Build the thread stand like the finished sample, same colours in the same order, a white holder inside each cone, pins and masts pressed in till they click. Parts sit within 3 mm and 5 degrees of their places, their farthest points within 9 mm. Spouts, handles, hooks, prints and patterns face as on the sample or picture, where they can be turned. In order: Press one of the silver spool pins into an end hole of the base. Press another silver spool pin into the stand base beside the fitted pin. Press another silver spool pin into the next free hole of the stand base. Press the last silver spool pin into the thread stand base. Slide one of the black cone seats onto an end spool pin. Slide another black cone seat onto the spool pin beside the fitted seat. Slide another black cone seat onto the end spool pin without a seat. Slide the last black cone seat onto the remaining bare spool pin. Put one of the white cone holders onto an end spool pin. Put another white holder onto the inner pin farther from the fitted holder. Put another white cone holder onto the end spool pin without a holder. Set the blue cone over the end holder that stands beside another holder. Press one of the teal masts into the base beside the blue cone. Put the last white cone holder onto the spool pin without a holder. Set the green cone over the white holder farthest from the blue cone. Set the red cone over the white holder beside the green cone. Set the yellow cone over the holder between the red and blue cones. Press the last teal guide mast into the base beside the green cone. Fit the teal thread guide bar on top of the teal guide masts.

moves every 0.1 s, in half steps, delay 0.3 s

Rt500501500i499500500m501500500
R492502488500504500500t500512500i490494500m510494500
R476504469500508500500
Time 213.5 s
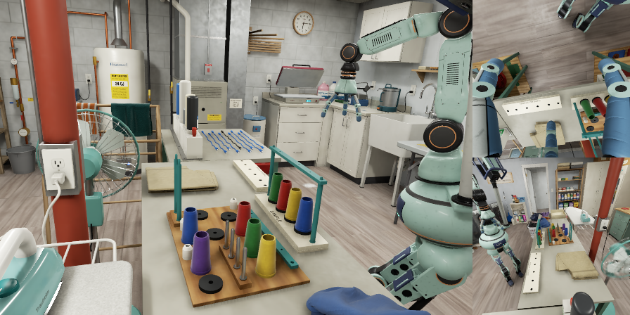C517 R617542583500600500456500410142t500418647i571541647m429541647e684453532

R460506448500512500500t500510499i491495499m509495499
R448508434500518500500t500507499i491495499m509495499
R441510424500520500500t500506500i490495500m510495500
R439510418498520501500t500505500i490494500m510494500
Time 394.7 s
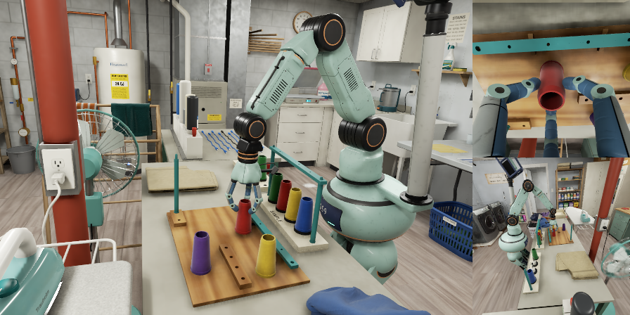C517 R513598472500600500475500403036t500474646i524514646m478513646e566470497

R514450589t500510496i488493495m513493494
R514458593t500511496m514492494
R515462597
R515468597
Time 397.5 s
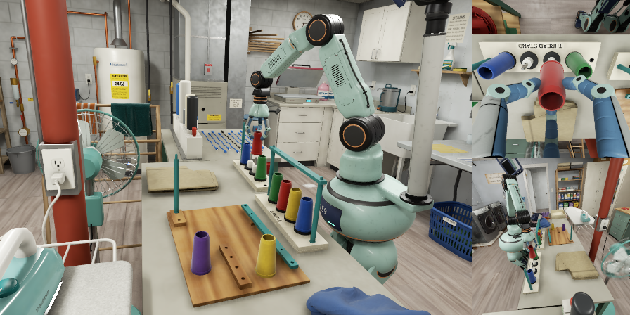C517 R531574599500600500475500403035t500474646i524513646m479513646e577464542

R500510500
R498524501
R498540501
R500554500
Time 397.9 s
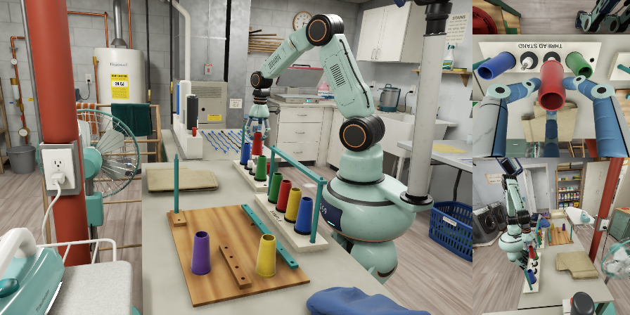C517 R530576599500600500475500403036t500475646i523513646m479513646e577464542

R500566500
R500568500
R500558500
R500544500t500508497i490494496m510494496
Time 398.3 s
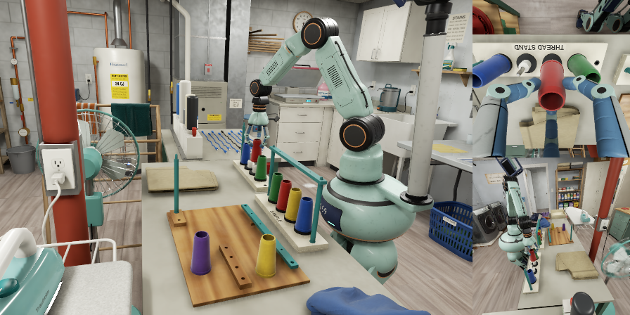C517 R530587599500600500475500403036t500475646i523513646m479513646e572468547

R502524499500502500500t500503499i497498499m503498499
R502506499500506500500t500499500i501501500m499501500
R500500500t500497500i502501500m497502500
Ri502501500m498501500
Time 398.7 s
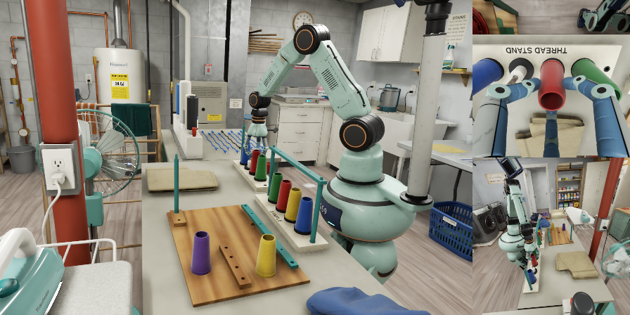C517 R530596599500600500475500403036t500474646i524514646m478513647e568472550

hold
hold
R499474498t500496500i502501500m495502500
R497448495
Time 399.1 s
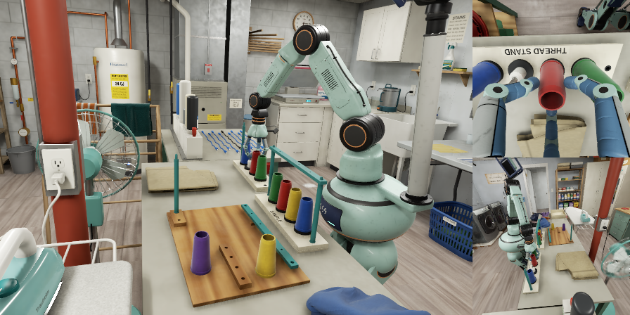C517 R530596599500600500473500404042t500471646i526515646m476515647e568472550

R493432481
R485428465t500497501i503502501m497502500
R477438442
R469452422t500498500i502501500
